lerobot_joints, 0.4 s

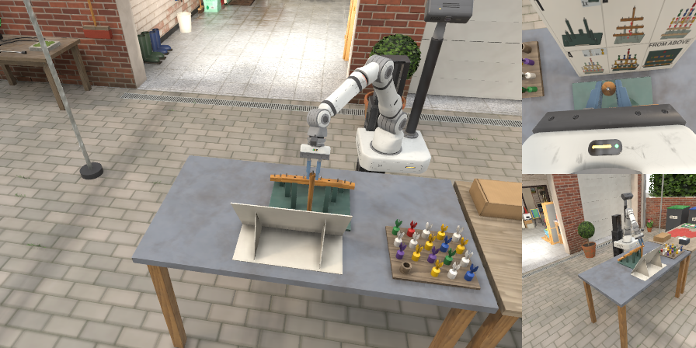R joints 42 29 81 22 49 -49, 605 -400 253, 47 -3 -88, -7 -100 0, 23. Torso joints 422. Base. Camera 1702 -468 1126, -78 -9 -62, -11 99 -1
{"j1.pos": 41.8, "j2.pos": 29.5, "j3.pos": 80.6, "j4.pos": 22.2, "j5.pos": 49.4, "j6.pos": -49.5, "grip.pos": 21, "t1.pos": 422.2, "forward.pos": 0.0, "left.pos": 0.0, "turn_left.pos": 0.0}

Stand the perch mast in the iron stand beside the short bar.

{"j1.pos": 41.8, "j2.pos": 29.9, "j3.pos": 81.5, "j4.pos": 22.6, "j5.pos": 48.2, "j6.pos": -50.1, "grip.pos": 12, "t1.pos": 422.3, "forward.pos": 0.0, "left.pos": 0.0, "turn_left.pos": 0.0}
